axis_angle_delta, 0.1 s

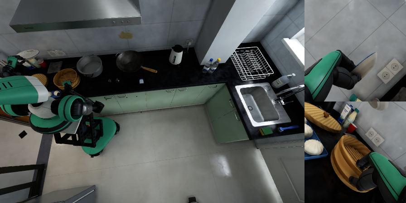R 385 171 416, 23 24 -94, 66 68 33, 2, tips 17 34 124, 23 53 125, 5 50 125, -13 49 123, -28 54 109. L 494 483 687, 76 7 -65, -65 11 -75, 0, tips 17 -35 123, 21 -49 125, 3 -46 123, -12 -46 122, -28 -48 109. Base. Camera -220 -804 1617, 40 3 -92, 10 -100 1

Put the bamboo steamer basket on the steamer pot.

right position: -0.3 0.2 4.2; rotation: 0.84 -0.53 0.07 0.6; gripper: 0.0; thumb: 0.3 3.6 -1.8; index: -0.4 -2.0 -1.0; middle: 0.0 -1.0 -0.5; ring: 0.2 -0.7 -0.4; little: 0.0 -0.2 -0.1
left position: -0.1 0.0 0.2; rotation: 0.23 -0.97 0.00 0.5; thumb: 0.0 -3.6 -1.9; index: -0.2 1.9 -0.9; middle: 0.2 0.7 -0.4; ring: 0.0 0.1 -0.1; little: 0.1 0.2 -0.1
base: 0.0 0.0 0.0
